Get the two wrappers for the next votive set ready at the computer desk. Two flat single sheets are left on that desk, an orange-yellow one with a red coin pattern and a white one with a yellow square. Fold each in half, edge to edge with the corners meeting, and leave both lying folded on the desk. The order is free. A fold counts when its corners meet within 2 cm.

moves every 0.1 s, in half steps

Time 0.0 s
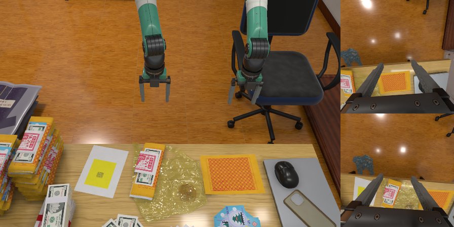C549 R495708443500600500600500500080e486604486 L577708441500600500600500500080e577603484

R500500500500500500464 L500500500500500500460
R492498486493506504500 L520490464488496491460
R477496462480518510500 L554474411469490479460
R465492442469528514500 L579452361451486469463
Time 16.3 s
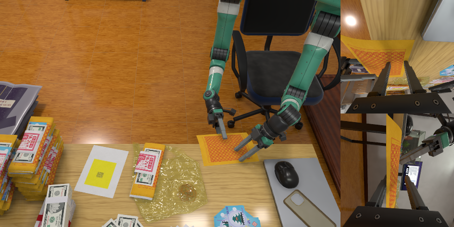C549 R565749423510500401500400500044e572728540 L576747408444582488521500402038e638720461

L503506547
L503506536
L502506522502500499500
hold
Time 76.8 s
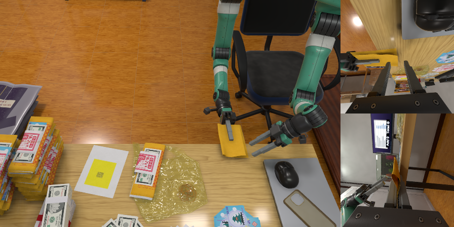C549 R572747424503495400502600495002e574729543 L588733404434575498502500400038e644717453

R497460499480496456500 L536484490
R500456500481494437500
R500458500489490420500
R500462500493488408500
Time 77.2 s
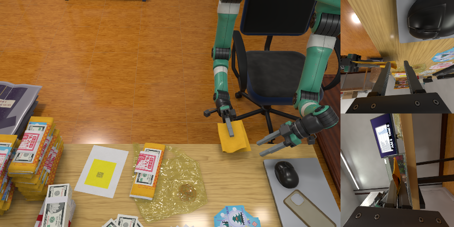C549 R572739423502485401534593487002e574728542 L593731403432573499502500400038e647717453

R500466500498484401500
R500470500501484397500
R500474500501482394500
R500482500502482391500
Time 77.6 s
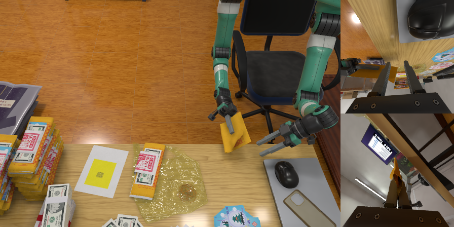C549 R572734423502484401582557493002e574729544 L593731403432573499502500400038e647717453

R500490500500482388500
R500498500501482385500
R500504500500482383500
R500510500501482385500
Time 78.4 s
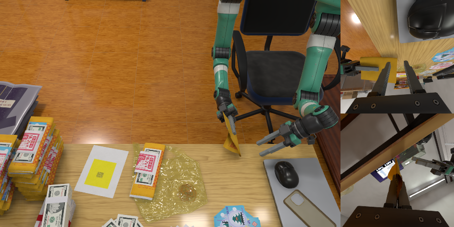C549 R572736424502484401574433512002e574729543 L593731403432573499502500400038e647717453

R500536500501484401500
R500538500505486408500
R500536500512490416500
R500534500516492430500
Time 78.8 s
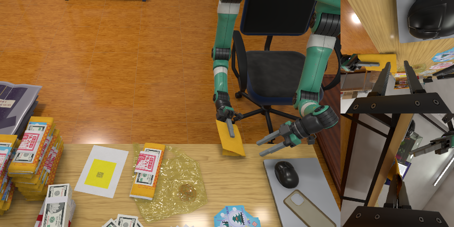C549 R572742423502486401526404514002e574728541 L593731403432573499502500400038e647717453

R500532500519494446500
R500528500519496465500
R500522500516498483500
R500516500512500493500
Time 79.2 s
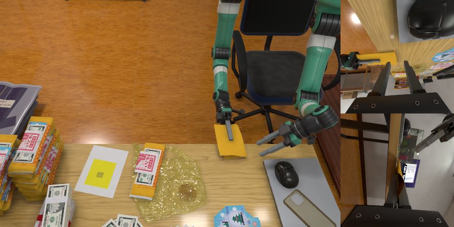C549 R572747423503497400501400503002e574729543 L593731403432573499502500400038e647717453

hold
hold
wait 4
R501498497
hold
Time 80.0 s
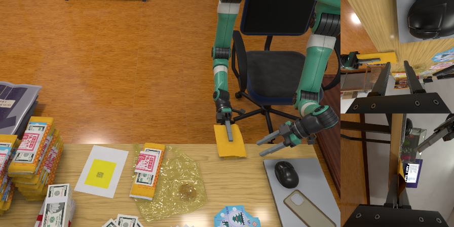C549 R572748423502500400500400500002e574729543 L593731403432573499502500400038e647717453

hold
hold
hold
L472508508500500496500
L445518517501500490500
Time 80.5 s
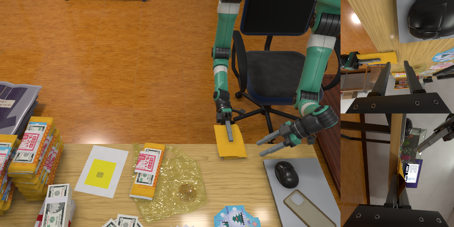C549 R572748423502500400500400500002e574729543 L592732403432574498502500400038e647717453

L421526527501500486500
L418528531501500486500
L431532532499500487500
L447538532500500488500
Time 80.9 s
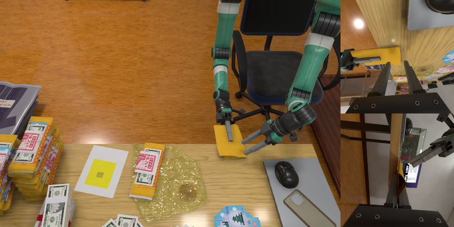C549 R572748423502500400500400500002e574729543 L578736408439579499502500400038e639716455

L459542529499500491500
L468542524500500493500
L477538516
L486536508
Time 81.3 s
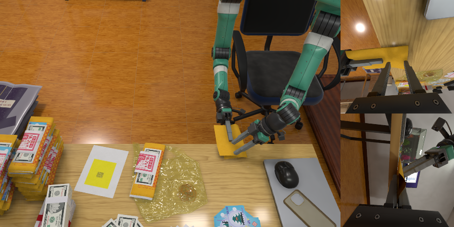C549 R572748423502500400500400500002e574729543 L572743412443582499502500400038e636718458

L494532501
L497526499
hold
L500510500
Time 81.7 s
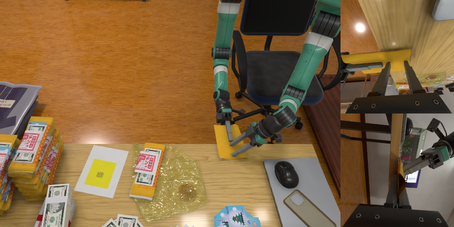C549 R572748423502500400500400500002e574728543 L571747412442582499502500400038e636718460

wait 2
R500498500500500500540
R500500500500500500540
R501500502500500500540
R501500502500500500529
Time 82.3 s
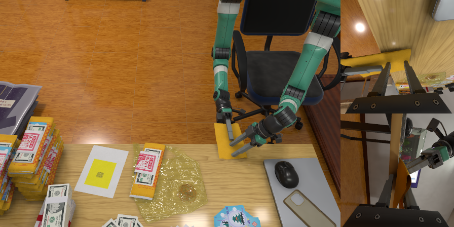C549 R572748423502500400500400500029e574729543 L571747412442582499502500400038e636718460

hold
R500500500
hold
hold
L501510497
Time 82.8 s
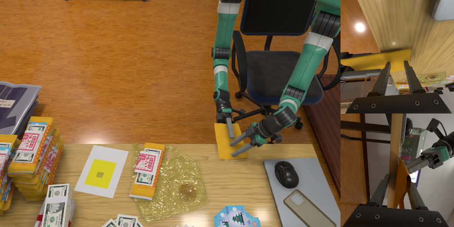C549 R572748423502500400500400500044e574729543 L571747412442582499502500400038e636718460

L500510488
L500510477
L502510464
R501500506 L503510454
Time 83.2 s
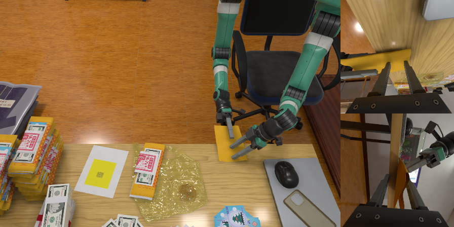C549 R572748423502500400500400500044e574729543 L571747408442581499501500400038e636717457

R501502518 L504510444500498496500
R500502528 L503510440
R499504533 L503510440
R499504529 L503510440
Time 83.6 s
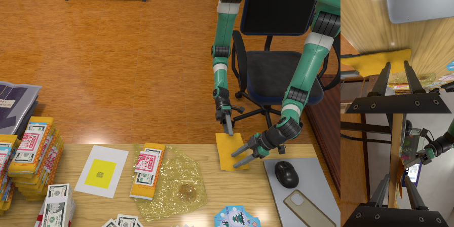C549 R572749428502500400500400500044e574729547 L571747398443582499502500400038e634712451

R501502518 L503510440
L504510441
L504510444
L503510451500498496500
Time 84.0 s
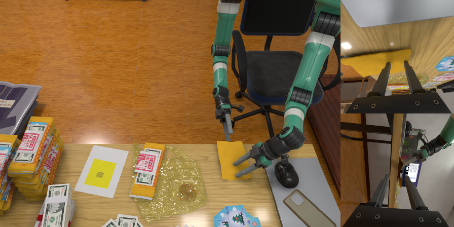C549 R572749429502500400500400500044e575729549 L571747389443582499502500400038e633706443

L503510463
L504506476
L504496491
L505482501
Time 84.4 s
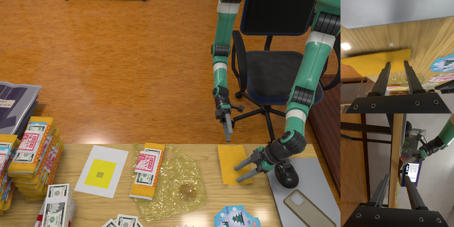C549 R572749429502500400500400500044e575729549 L572747385444583499502500400038e632701439

L507468508500500500500
L510454508
L514450508499500503500
L522448513499500505500
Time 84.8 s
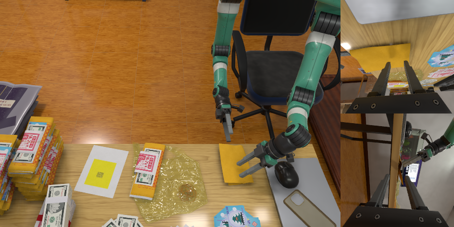C549 R572749429502500400500400500044e575729549 L574739386443582498503500400038e633702440

L535450519500500512500
L547450523502500515500
L557450524501502518500
L548460522501502513500
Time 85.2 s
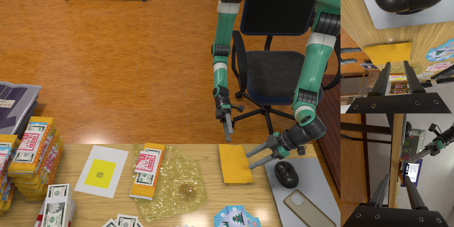C549 R572749429502500400500400500044e575729549 L581730390437577498503500400038e638706442

L530476515501502509500
hold
hold
hold
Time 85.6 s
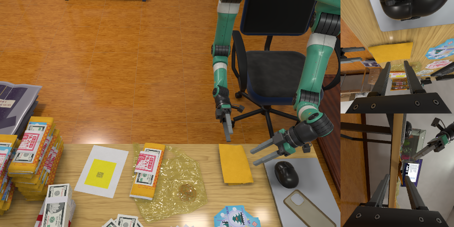C549 R572749429502500400500400500044e575729549 L584728392435576499502500400038e641708443

hold
R489490497500500500472
R476478496
R467468492
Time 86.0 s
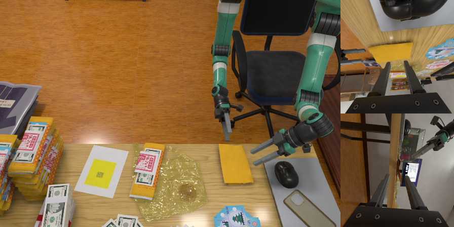C549 R570747429502500400500400500035e575729549 L584728392435576499502500400038e641708442

R465468493501500502500
R468472489
R468480486
R472486482
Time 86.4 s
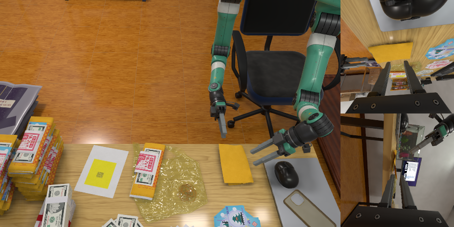C549 R565742426502500400500400500016e574729547 L584728392435576499502500400038e641708442

R478494478 L499502503
R482498474502502499500 L500516519500496496500
R488500468 L499534540499494491500
R492502463 L499548557501492486500
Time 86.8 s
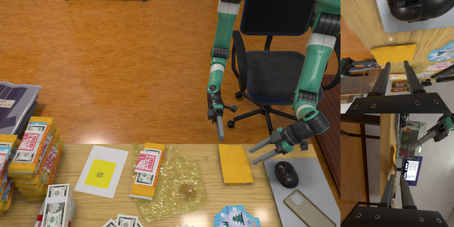C549 R561742422502501400500400499016e573729543 L584732395437578497504500400038e641710445

R496502458500500500500 L500552561501492486500
R499502452 L499550552502492487500
R500502446 L496548540501494490500
R501502443 L495544526
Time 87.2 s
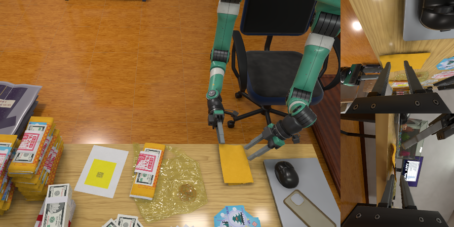C549 R561742413502501400500400499016e572727535 L583740404443582495509500400038e640716454

R501502441 L494542518501500495500
R504502441 L496534509501500497500
R510500443 L498526504
R516500446 L498514501
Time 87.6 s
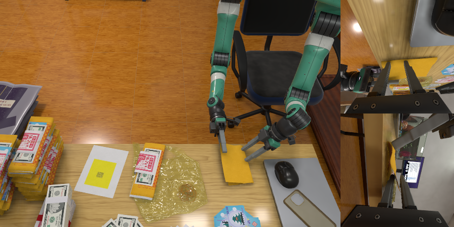C549 R562742403502501400500400499016e570724524 L582746406444583495509500400038e640718458

R522500452
R529502464500498500500
R537502476500496500500
R538502486
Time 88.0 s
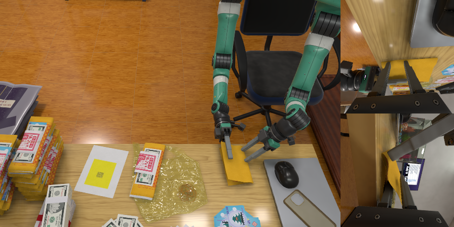C549 R567742397503501400500400499016e571721517 L582746406444583495509500400038e640719458

R540500492
R536500497
R534500498
R523500500
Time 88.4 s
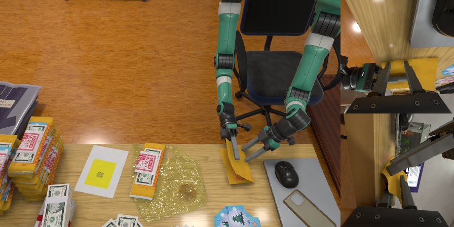C549 R574742397503501400500400499016e573721516 L582746406444583495509500400038e640719458

hold
hold
hold
hold
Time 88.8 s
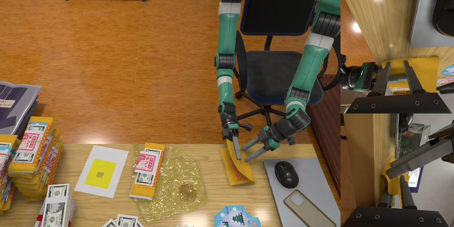C549 R574742397503501400500400499016e574721516 L582746406444583495509500400038e640719458

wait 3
R500500500500500500492
R500500500500500500492
R500500500500500500492
R500500500500500500494
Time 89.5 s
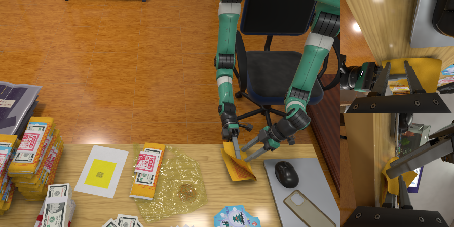C549 R574742397503501400500400499004e574721516 L582746406444583495509500400038e640719458

hold
R500500500
L500502500
hold
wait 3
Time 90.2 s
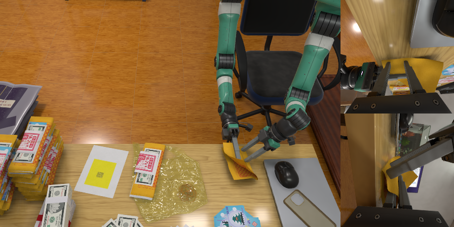C549 R574742397503501400500400499004e574721516 L582746406444583495509500400038e640719458

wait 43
R500500500
R500504500500500496500
R498510501500500493500
R498514501500500488500
R498514501502500487500
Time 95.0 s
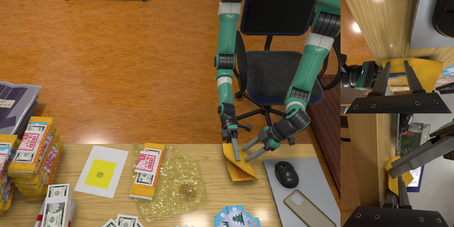C549 R574743397504501400496400499003e574720515 L582746406444583495509500400038e640719458

R498510501500500481500
R497506499500500477500
R496504500501500467500
R493504500501500460500
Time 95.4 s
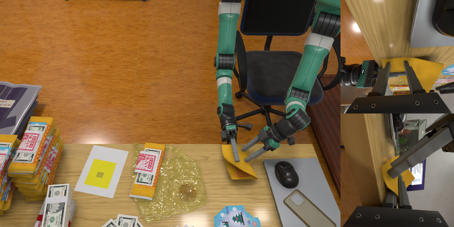C549 R574744397504501400481402499003e573720515 L582746406444583495509500400038e640718458

R494504501503500454500
R493504500502502452500
R494504501502502452500
R494506501501502455500
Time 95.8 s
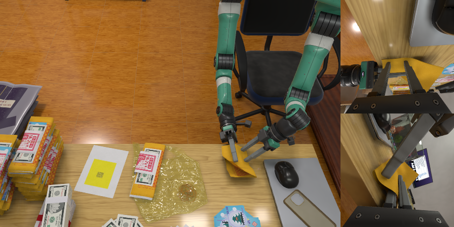C549 R573744396503501400456410498004e573720515 L582746405444582495509500400038e640718458

R494506501501500467500
R497506502
hold
hold
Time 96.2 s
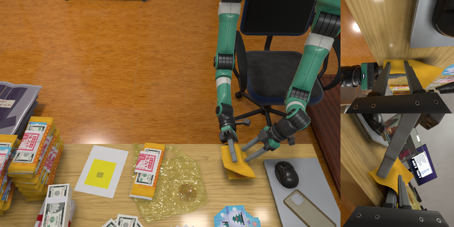C549 R572744396504501400446416497003e573720515 L582746406444583495509500400038e640719458

hold
hold
hold
L507488500
L513476499
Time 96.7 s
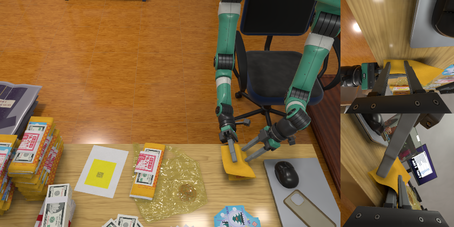C549 R572744396504501400446416497002e573720515 L583746406444583495509500400038e640719458

R501502502501500509500 L516460492
R502496503500500516495 L514450485
R504492502500500523500 L507444473
R503488501498500524500 L498444462
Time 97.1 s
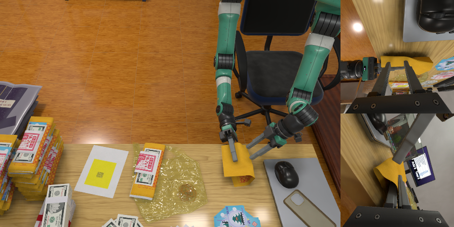C549 R573743397504501400454411497002e573720515 L585737403444583495509500400038e640716454

R502492499500500519500 L482450443
L469458430
R500498500 L460462422
L459466424
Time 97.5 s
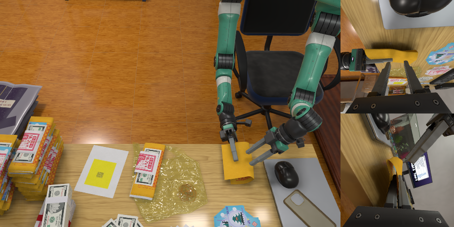C549 R573742397503501400459409498002e573721516 L580730391444583496509501400038e636707443

L470476446
hold
hold
hold
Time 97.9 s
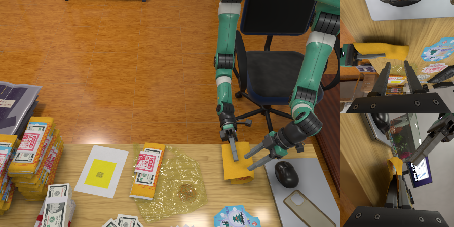C549 R573742397503501400459409497002e573721516 L577727386444583495509500400038e633700438

hold
R502500499498500513512
R504502500498500524500
R504502500499500533500
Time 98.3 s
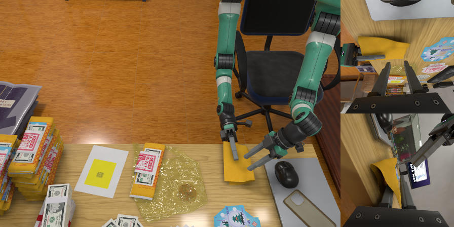C549 R573742397503501400467406498014e573721516 L577727386444583495509500400038e633701438

R504502500499500533500
R502500499499500526500
R500500500500500519500
R500500500
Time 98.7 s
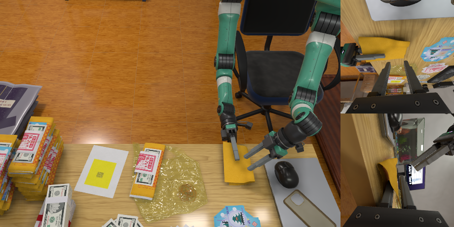C549 R573742397503501400482402499014e573720516 L577727386444583495509500400038e633701438

hold
hold
hold
L486520492500502500486
L471538487500506500500
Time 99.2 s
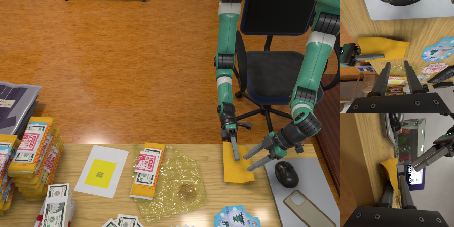C549 R574742397503501400483402499014e573721516 L576729385444583496508500400031e633701438

L460554484500508500500
L459554483
L466552486500504500500
L475548489
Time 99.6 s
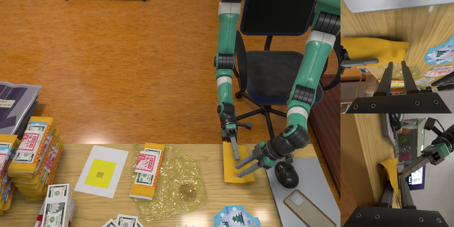C549 R573742397503501400483402499014e573721516 L570738383444583498504501400024e630697437

L484544493497502499500
L490540495
L495534496
L496528498500500500500
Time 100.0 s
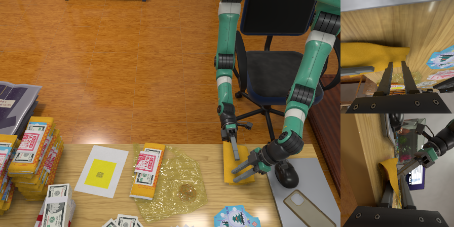C549 R573742397503501400483402499014e573721516 L568745382444583498504500400024e629696436

R500500500 L499522498
R499500503 L500520500
R500500512500500504500
R498502524500500507500
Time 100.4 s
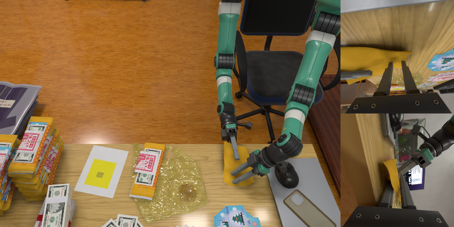C549 R573742397503501400484401499014e573721516 L568747381444583498503500400024e629696436

R499502540500500512500
R496502556500500512500
R497500565500500512500
R497500572500500512500
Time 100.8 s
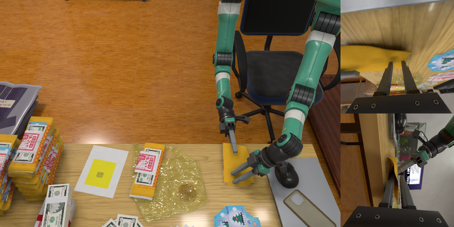C549 R573743407503501400491400498014e574725526 L568747381444583498503500400024e629696436

R498500578498500513500
R500500584498500513500
R498500590500498512500
R498498585499498510500
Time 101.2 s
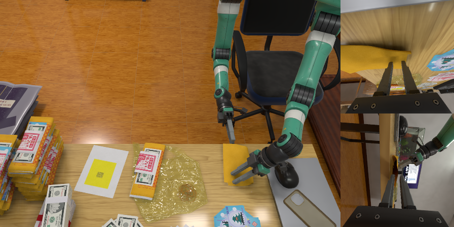C549 R573743421503501400498400499014e574728541 L568747381444583498503500400024e629696436

R498498562 L502500503
L505488504
L509472506500500500500
L511458507
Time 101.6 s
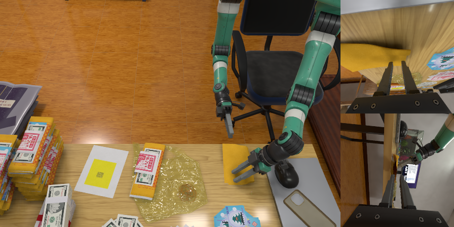C549 R572743427504501400500400499014e575729548 L569744382444583498504500400024e630697437

L514450508499500503500
L517448513
L532450518500500507500
L546452526502500511500
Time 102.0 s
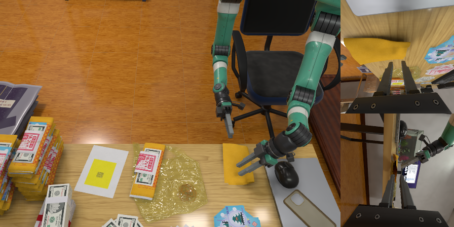C549 R572743427504501400500400499014e575729548 L573735385442581497504499400024e632700438

L558452530501500513500
L559456532501502513500
L542468524
L522484513501502506500
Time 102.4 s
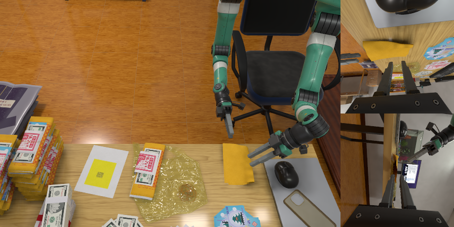C549 R572743427504501400500400499014e575729548 L582729389437577497504500400024e639706441

hold
hold
hold
R500500500501500502540 L481522493500504496500
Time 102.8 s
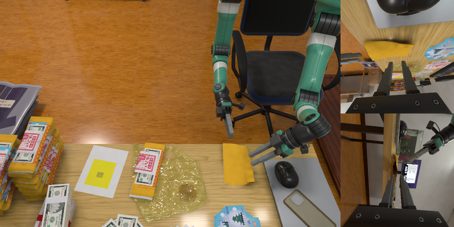C549 R572743427504501400500400499014e575729548 L582728390436577498503500400024e639706441

R502502499501500502540 L462544488499508491500
R503510498500500500540 L447560483499510487500
R505520497500502500533 L448562484500510484500
R508526498497502499500 L462558488
